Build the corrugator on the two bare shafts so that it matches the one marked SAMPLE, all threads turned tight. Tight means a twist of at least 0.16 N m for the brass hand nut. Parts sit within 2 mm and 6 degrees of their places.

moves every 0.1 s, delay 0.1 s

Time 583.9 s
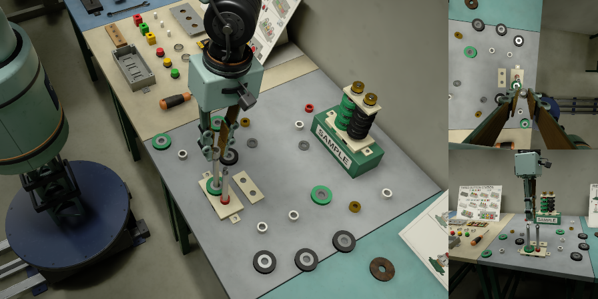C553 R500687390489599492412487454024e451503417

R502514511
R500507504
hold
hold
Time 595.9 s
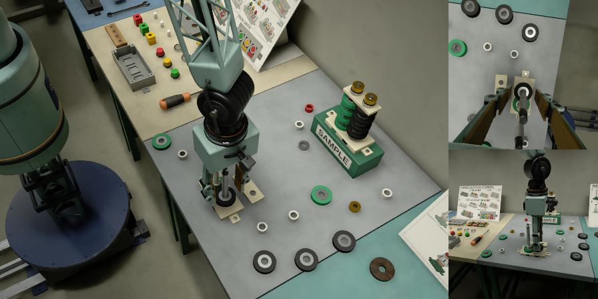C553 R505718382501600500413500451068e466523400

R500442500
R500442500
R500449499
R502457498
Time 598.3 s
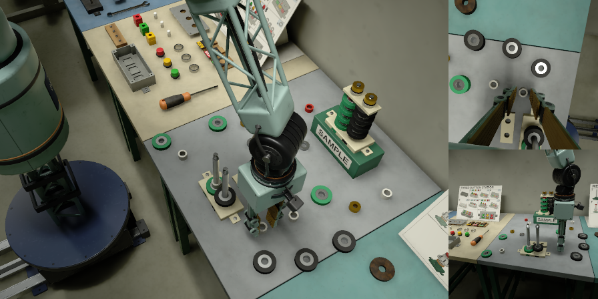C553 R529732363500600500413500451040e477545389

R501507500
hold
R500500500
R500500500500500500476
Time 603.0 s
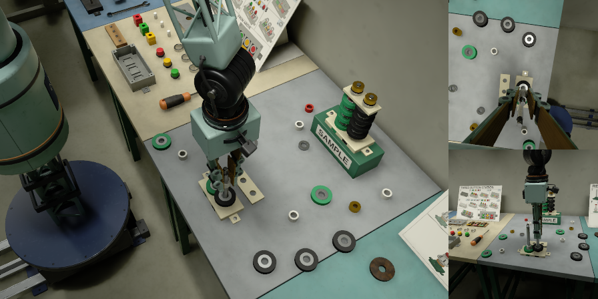C553 R505714381500600500413500451023e464521400

R500529500
R500518500499500500515
R499509501
hold
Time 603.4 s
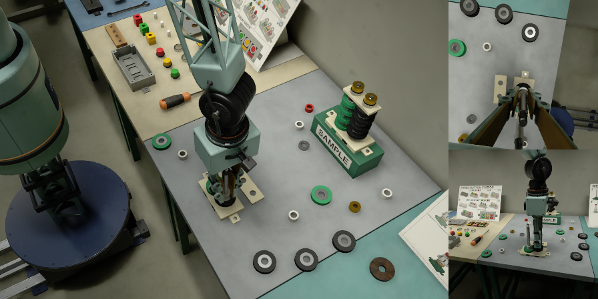C553 R505723381499600500413499451030e469528399

R500500500500500499500
hold
hold
hold
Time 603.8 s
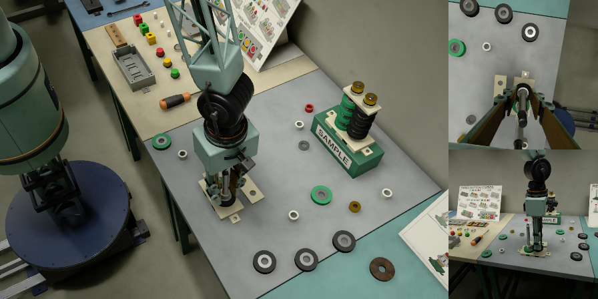C553 R505723381500600500413500451039e469528398

R500491500
R500480500500500500531
R500465500
R500455500
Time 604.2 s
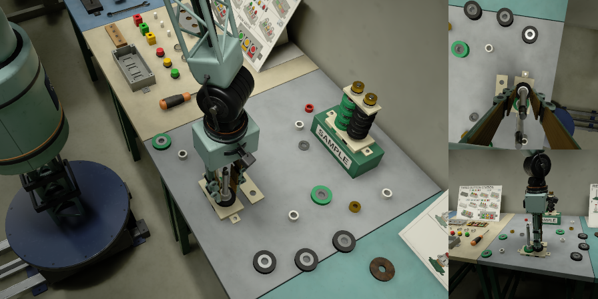C553 R505716381501600500413500451053e465522400

R500449500
R500448501
R498455503
R494462507
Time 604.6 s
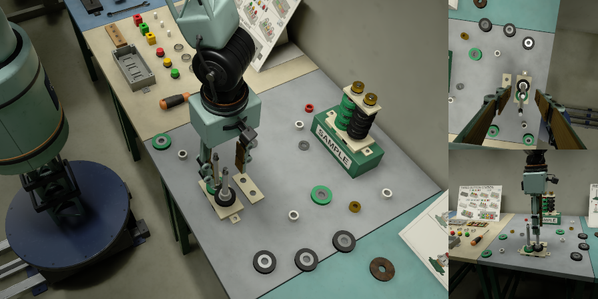C553 R505695382501600499413501451070e452507406

R484474518501499502500
R474486529502497502500
R467497536502496502500
R465504537502496502500
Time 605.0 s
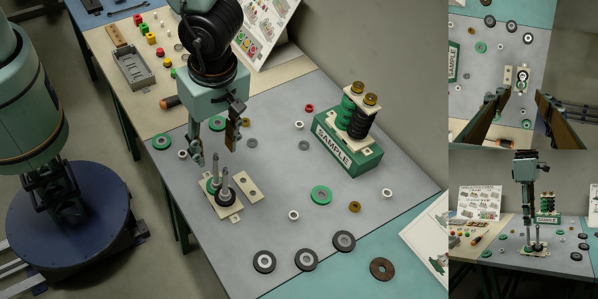C553 R496688392500600500414500448070e445499413

R465510538503496502500
R466513537503496502500
R466516536503496502500
R466519536503496503500
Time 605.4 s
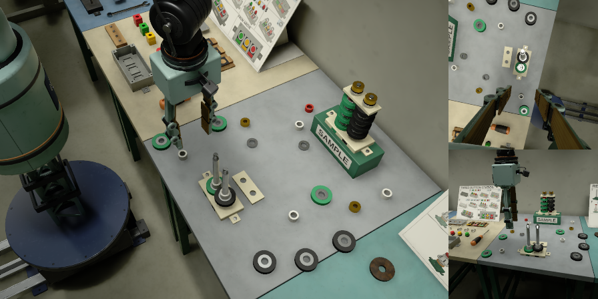C553 R482693407499600502418501443070e445497419

R467523535503497503500
R470525533503496503500
R474525529503496502500
R478524524503497502500
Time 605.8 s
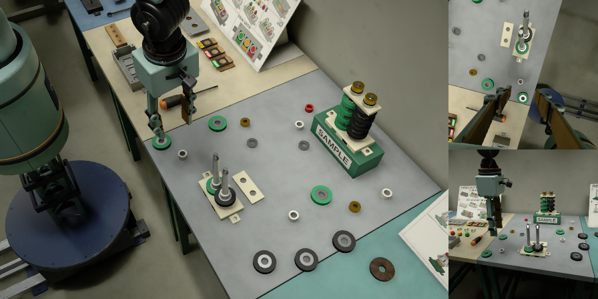C553 R469703421496600504421500439070e452502423

R481525520502498503500
R488519514501498503500
R495509507
hold
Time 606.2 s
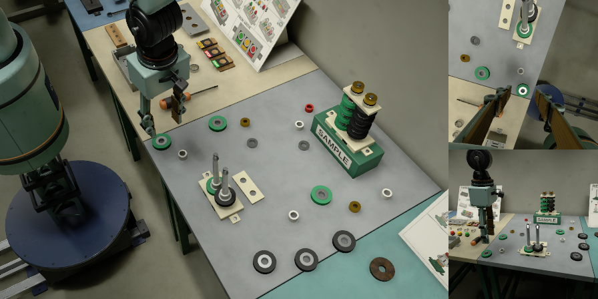C553 R464710427493600505422498437070e460508425

hold
hold
hold
hold
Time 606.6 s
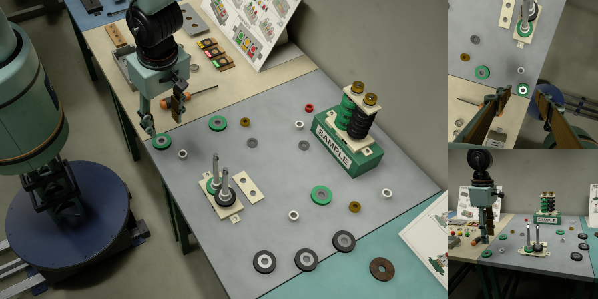C553 R464710427493600506422498437070e460508425

hold
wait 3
R499502500498500500500
R498504501497499500500
R499507502497499501500
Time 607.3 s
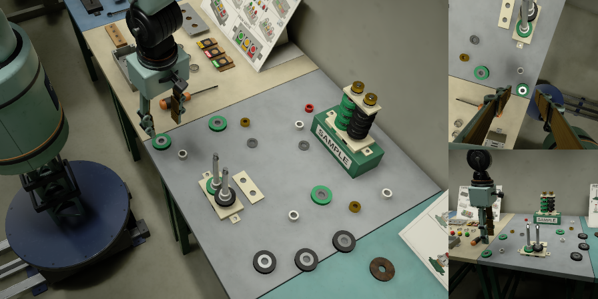C553 R464711427493600504423497437070e461509426

R498510502498498501500
R497516503498498500500
R495522505498498498500
R494526507499499496500
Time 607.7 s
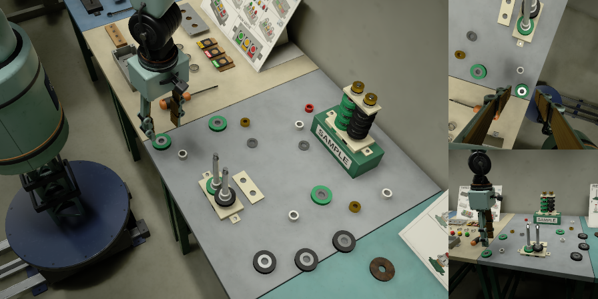C553 R463717428493600501424496435070e467514427

R492527508499499495500
R493523507499499495500
R494518506499500496500
R497510503
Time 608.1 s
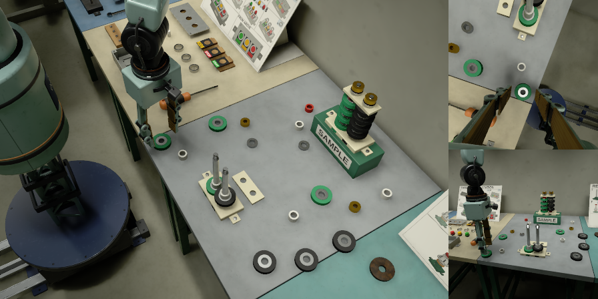C553 R460727431500600500425500434070e477525428

R498504501
hold
hold
R501506498
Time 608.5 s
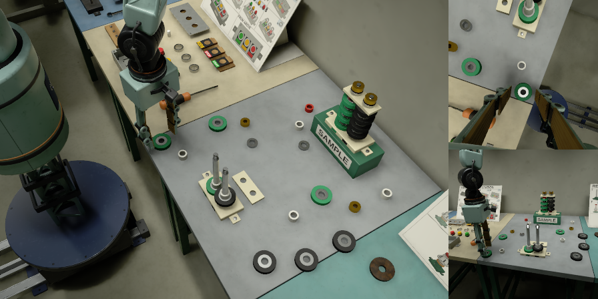C553 R460728431500600500425500434070e478527428

R502513497
R502516498
R500513500
R500508500
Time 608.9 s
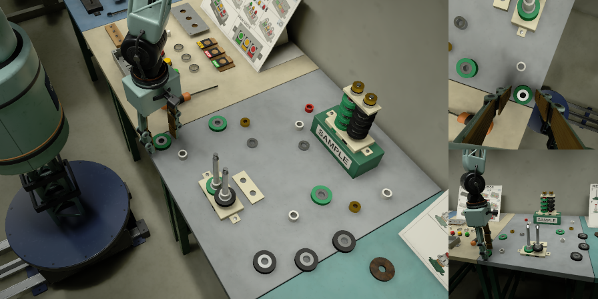C553 R460733431500600500425500434070e482533426

hold
hold
R499499500500500500476
R500500500
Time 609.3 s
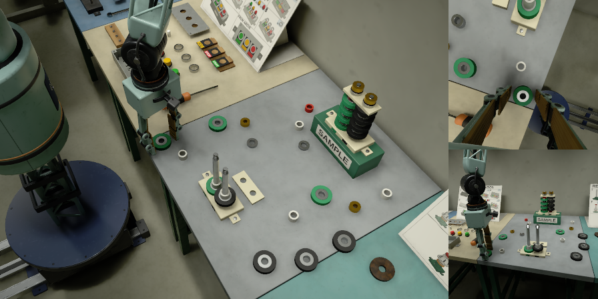C553 R460734431500600500425500434070e483534426

hold
hold
hold
hold
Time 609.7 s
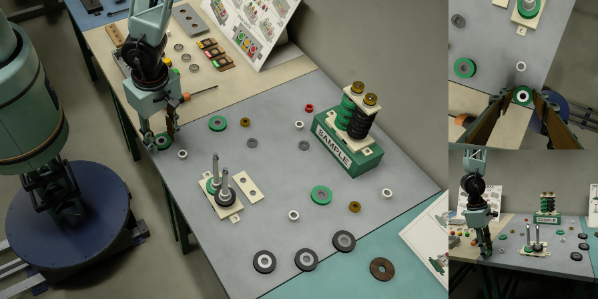C553 R460734431500600500425500434054e483533426

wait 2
R501490499
R503479497
R510464490500501500500
R519457482500503500500
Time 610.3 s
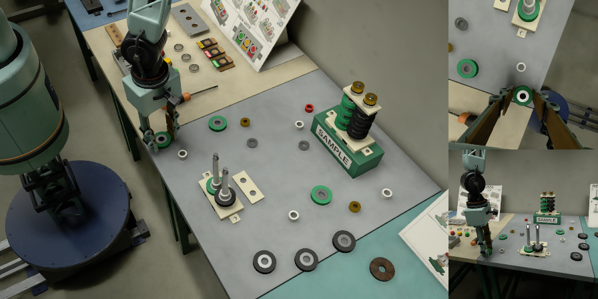C553 R461728430500600500424500434054e476524426

R526454476500505501500
R529455473500506501500
R532459471499505501500
R532462470498505502500
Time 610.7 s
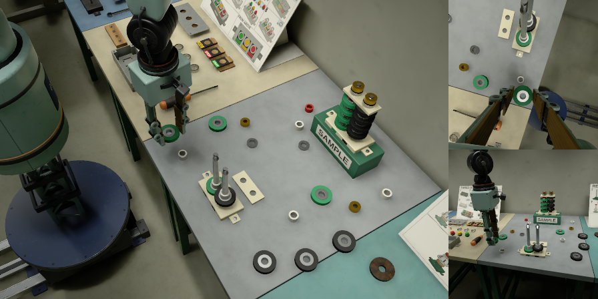C553 R471710420499600500420500440054e457506423

R533465467497505504500
R535464465496505504500
R537467464496505504500
R538472464495505504500
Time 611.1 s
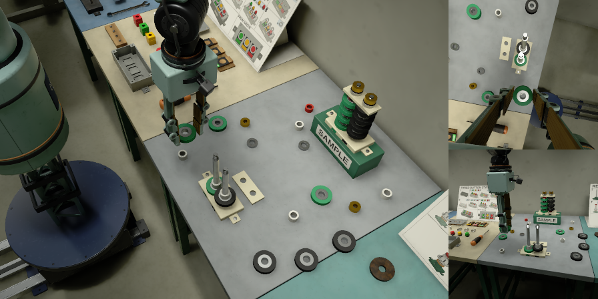C553 R485695407494600498416494446054e449500421

R537483465496504504500
R534494468496504503500
R525504476
R515508486
